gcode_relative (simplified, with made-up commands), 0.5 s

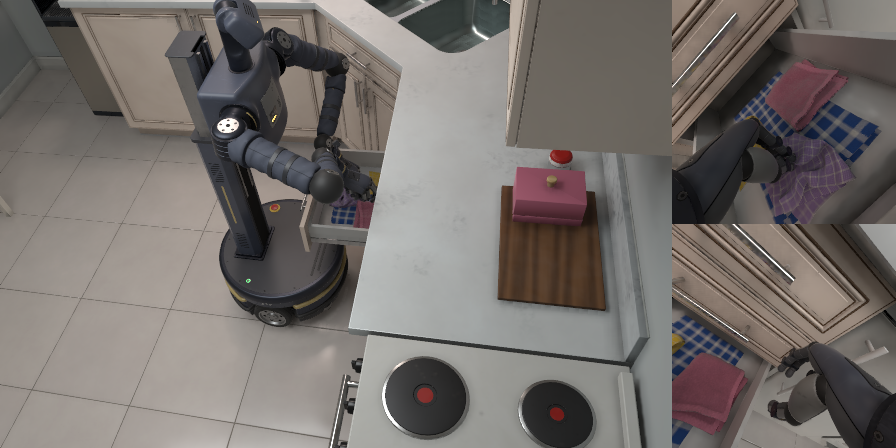R 405 -71 692, 7 0 -100, 100 1 7, 44, tips 15 17 125, 24 76 126, 6 76 125, -10 40 66, -22 40 59. L 292 128 504, -8 1 -100, -98 19 9, 0, tips 15 -41 125, 24 -50 125, 6 -52 126, -10 -43 56, -22 -42 51. Base. Camera 765 -1379 2196, -22 60 -77, 97 21 -11

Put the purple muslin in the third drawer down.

T1 G91 G1 X0.0 Y0.0 Z0.0 A0.0 B0.0 C0.0 S43.8
T2 G91 G1 X11.0 Y-6.6 Z6.4 A-0.2 B-1.1 C-13.0 S0.0
